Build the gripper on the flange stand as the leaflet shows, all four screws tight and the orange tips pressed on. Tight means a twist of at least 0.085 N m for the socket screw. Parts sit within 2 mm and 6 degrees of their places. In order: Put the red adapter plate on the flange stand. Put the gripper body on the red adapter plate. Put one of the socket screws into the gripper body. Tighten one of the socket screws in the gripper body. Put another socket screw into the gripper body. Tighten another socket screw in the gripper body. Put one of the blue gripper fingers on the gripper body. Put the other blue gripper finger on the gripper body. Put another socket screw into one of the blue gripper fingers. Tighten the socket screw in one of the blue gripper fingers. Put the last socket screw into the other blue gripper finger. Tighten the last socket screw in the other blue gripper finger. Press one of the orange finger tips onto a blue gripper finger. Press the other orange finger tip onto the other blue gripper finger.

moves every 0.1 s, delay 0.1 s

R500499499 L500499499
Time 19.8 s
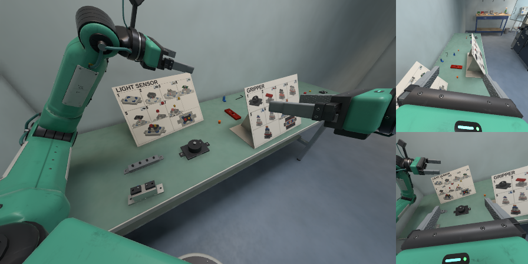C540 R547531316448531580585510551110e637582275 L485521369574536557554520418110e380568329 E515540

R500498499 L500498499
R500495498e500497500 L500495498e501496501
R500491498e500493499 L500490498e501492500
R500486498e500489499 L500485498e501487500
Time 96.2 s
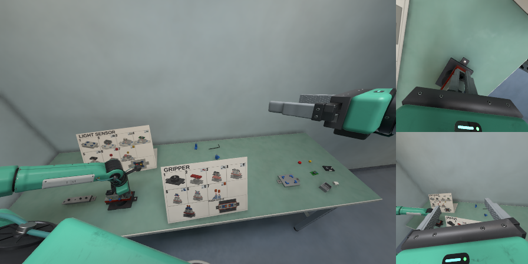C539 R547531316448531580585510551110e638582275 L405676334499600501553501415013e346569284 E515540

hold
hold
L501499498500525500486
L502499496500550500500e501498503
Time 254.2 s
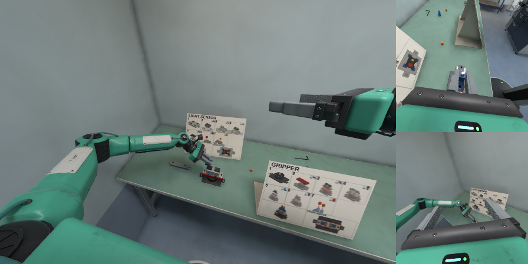C540 R546530316448531580585510551110e637581275 L518652368578559477471501404015e399589335 E515540

hold
L499500499
hold
hold
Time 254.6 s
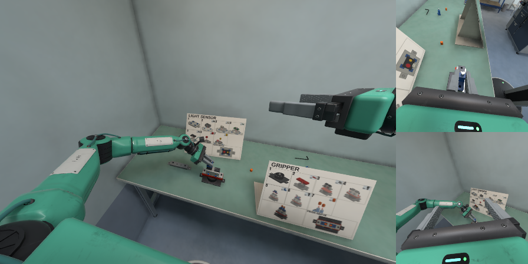C540 R546530316448531580585510551110e637581275 L519654368578559478471502404015e401591335 E515540

hold
hold
L500499499
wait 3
L500500499
L499502499e503498502
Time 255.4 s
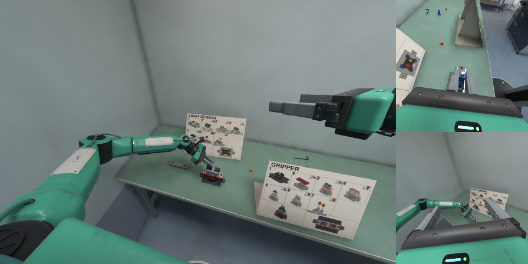C540 R546530316448531580585510551110e637581275 L519654368578559478471502404015e401591335 E515540

L499503498e503499502
L500502499e504502501
L500503498
L499503499
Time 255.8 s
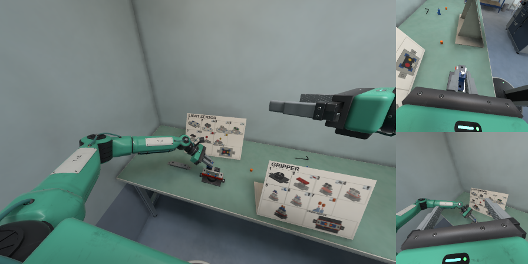C540 R546530316448531580585510551110e637581275 L519655368578559478471502404015e401590335 E515540

L499503499
L500502499
hold
hold
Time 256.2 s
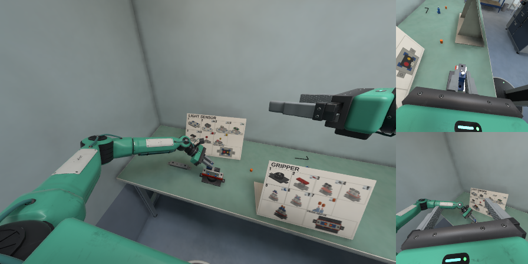C540 R546530316448531580585510551110e637581275 L519657368578559478471502404015e402592335 E515540

hold
hold
L499500499
L499501499
hold
hold
hold
L500499499
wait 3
L499499499500500500515
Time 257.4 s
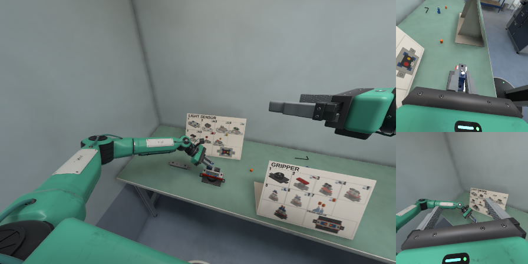C540 R546530316448531580585510551110e637581275 L519657368578559478471502404015e402592335 E515540

L499499499500500500513
hold
hold
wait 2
L497495499500500500504
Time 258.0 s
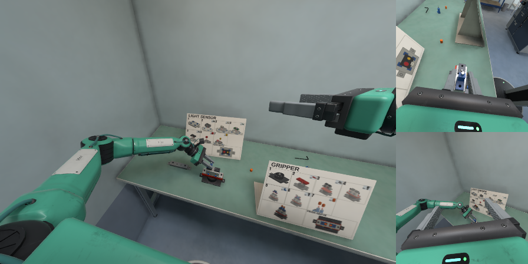C540 R546530316448531580585510551110e637581275 L519657368578559478471502404028e402592335 E515540

L494490500
L490481502
L489473503500498501500
L492463503499493503500
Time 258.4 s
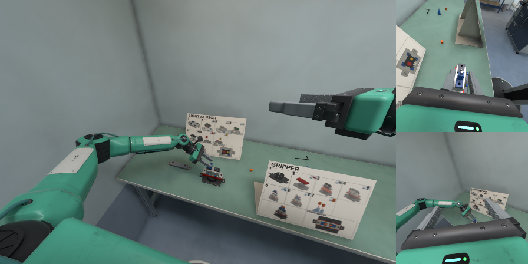C540 R546530316448531580585510551110e637581275 L516652369578559478471502404032e399589335 E515540

L497456502498487505500
L499449503498481507500e490447507
L500446504497476508500e493432507
L499445504497474507500
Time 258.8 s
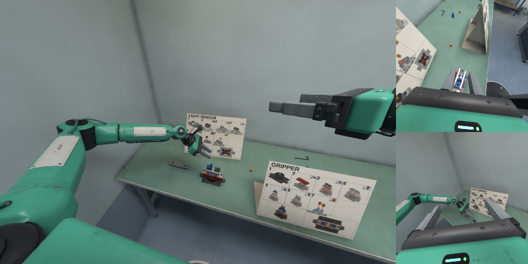C540 R546530316448531580585510551110e637581275 L515633370576564493493498400032e393574336 E515540

L498447503497474506500
L496449503498474504500
L496452502498475503500e507436492
L494452501498475502500e500461490
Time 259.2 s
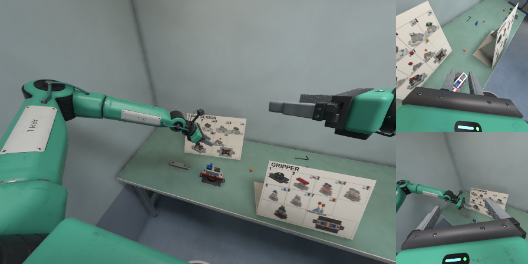C540 R546530316448531580585510551110e637581275 L513612372569570518530495405032e393541336 E515540

L490449500499473501500
L483460498499471500500
L476491495500471499500
L475522493501473498500
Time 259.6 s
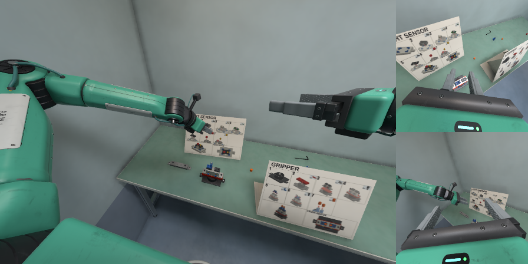C540 R546530316448531580585510551110e637581275 L508594372557571542564494423032e390528331 E515540

L483536497502477497500
L492536500501483497500e507531512
L498530499501491498500e509522510
L500521497
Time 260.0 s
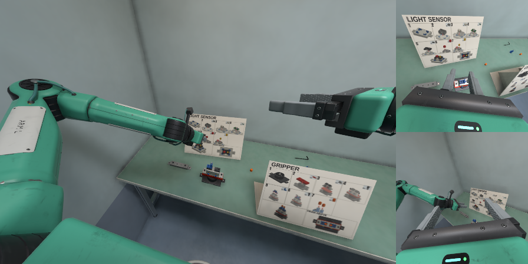C540 R547530316448531580585510551110e637581275 L502608371545568558583492445032e390539333 E515540

L500510497
hold
L499499499
hold
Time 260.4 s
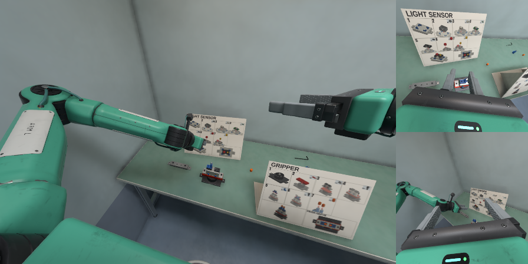C540 R546530316448531580585510551110e637581275 L502613371545568559584492446032e390544335 E515540

B501499499
B503495498
B507489495
B512483492
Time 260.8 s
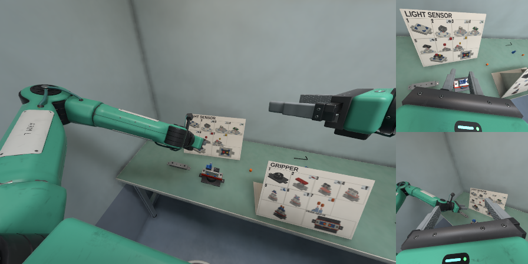C540 R547530316448531580585510551110e638581275 L502613371545568558583492446032e391544335 E515540

B516476488
B520470485
B524464482
B527459480
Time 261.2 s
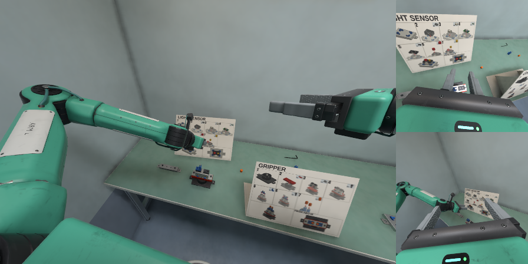C540 R547531316448531580585510551110e636582275 L503613371545568558583492446032e389544334 E515540

B530454477
B533449475
B535446473
B536442472
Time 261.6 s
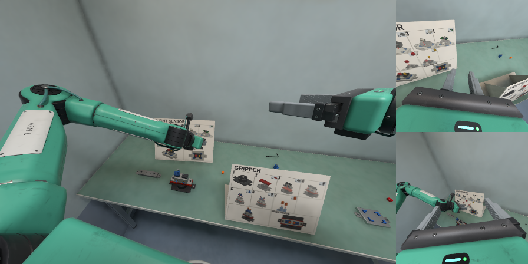C540 R547530316448531580585510551110e634581275 L502613371545568558583492446032e387544333 E515540

B538440470
B539438470
B540437469
B540437469
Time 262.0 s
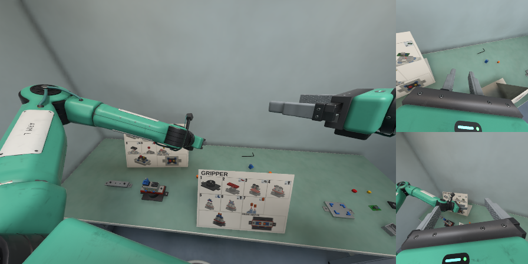C540 R546531316448531580585510551110e633581275 L502613371545568558583492446032e386544333 E515540

B540438469
B539439470
B538441471
B536444473
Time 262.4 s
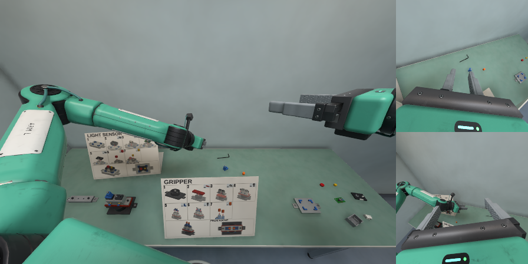C540 R546531316448531580585510551110e633581275 L502613370545568558584492446032e385544332 E515540

B534447474
B532451476
B529456478
B525462481
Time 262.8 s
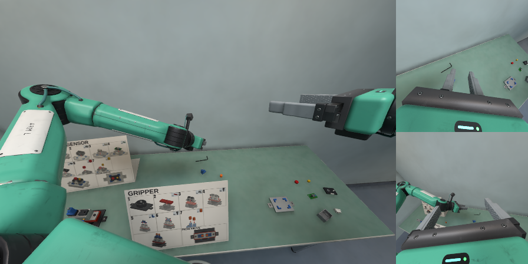C540 R546531316448531580585511551110e634581275 L502613370545568558584492446032e386544333 E515540

B521467483
B518473486
B514479490
B510486493
